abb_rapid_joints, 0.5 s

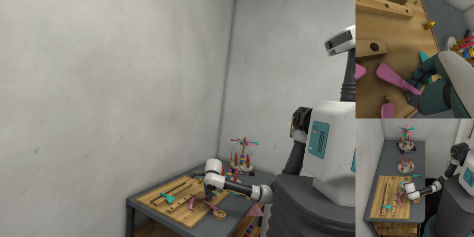R joints 3 3 97 -37 -103 70, 344 -354 30, -21 -3 -98, 14 -99 0, 6, tips 16 37 124, 24 58 125, 7 58 125, -10 40 60, -21 40 54. Torso joints 457. Base. Camera 471 679 545, 7 -99 -12, -99 -9 9
MoveAbsJ [3.3,2.8,97.1,-36.6,-103.0,70.2], vmax, fine, tool0;
g_MoveTo 6.2;
Set_thumb [15.5,37.1,123.8];
Set_index [23.9,58.3,125.2];
Set_middle [6.6,58.3,124.6];
Set_ring [-9.9,39.9,60.3];
Set_little [-21.3,39.8,54.2];
Set_torso [456.7];
Set_base [0.0,0.0,0.0];

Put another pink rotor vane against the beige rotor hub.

MoveAbsJ [2.8,2.7,100.2,-36.8,-102.7,65.6], vmax, fine, tool0;
g_MoveTo 0.0;
Set_thumb [16.1,44.4,121.7];
Set_index [23.2,54.1,124.0];
Set_middle [6.3,54.3,123.0];
Set_ring [-9.9,40.9,57.3];
Set_little [-21.4,41.0,51.4];
